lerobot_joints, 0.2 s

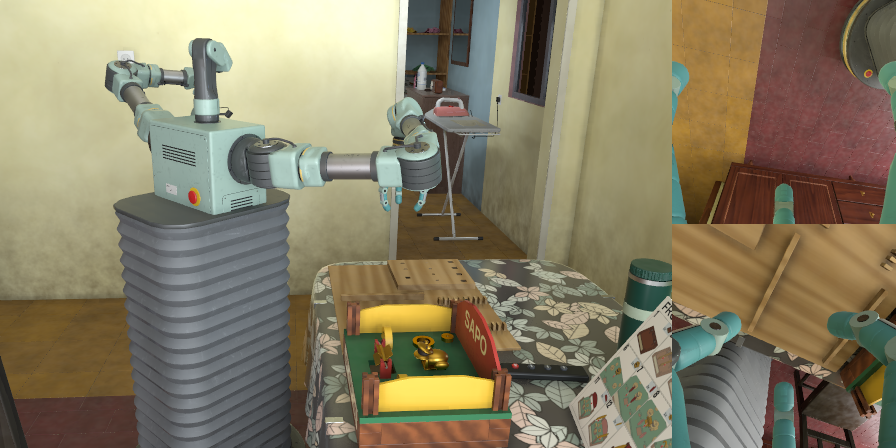R joints 99 71 -80 120 -126 131 -43, 379 -366 298, 0 0 -100, -70 -71 0, 73, tips 0 -45 147, 39 22 146, -39 22 147. L joints -4 115 5 104 -97 102 -107, 361 503 338, 0 0 -100, 0 -100 0, 142, tips 0 82 147, 71 -41 147, -71 -41 147. Torso joints 369. Base. Camera -886 -1298 737, 70 65 -30, 68 -73 1
{"right_j1.pos": 99.2, "right_j2.pos": 71.4, "right_j3.pos": -80.4, "right_j4.pos": 120.1, "right_j5.pos": -126.0, "right_j6.pos": 131.3, "right_j7.pos": -43.1, "right_grip.pos": 52, "right_thumb_x.pos": 0.0, "right_thumb_y.pos": -44.6, "right_thumb_z.pos": 147.0, "right_index_x.pos": 38.8, "right_index_y.pos": 22.3, "right_index_z.pos": 146.4, "right_middle_x.pos": -38.9, "right_middle_y.pos": 22.3, "right_middle_z.pos": 146.7, "left_j1.pos": -4.2, "left_j2.pos": 115.4, "left_j3.pos": 5.0, "left_j4.pos": 103.5, "left_j5.pos": -96.7, "left_j6.pos": 101.8, "left_j7.pos": -107.1, "left_grip.pos": 100, "left_thumb_x.pos": 0.0, "left_thumb_y.pos": 82.0, "left_thumb_z.pos": 146.6, "left_index_x.pos": 71.1, "left_index_y.pos": -41.0, "left_index_z.pos": 146.5, "left_middle_x.pos": -71.1, "left_middle_y.pos": -41.0, "left_middle_z.pos": 146.5, "t1.pos": 368.7, "forward.pos": 0.0, "left.pos": 0.0, "turn_left.pos": 0.0}

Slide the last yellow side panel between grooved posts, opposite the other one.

{"done": true}
